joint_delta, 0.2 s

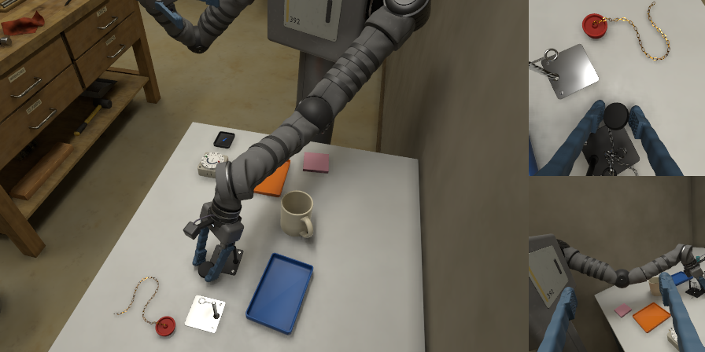R joints 5 38 32 130 -81 106 -63, 319 -229 381, 6 100 -7, 99 -7 -9, 124. L joints 49 -14 14 56 138 96 -47, 758 137 21, 39 -11 -92, -26 -96 0, 38. Camera 1052 516 806, -56 -40 -72, -58 81 0

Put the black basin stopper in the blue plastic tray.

L501500499503498505498487
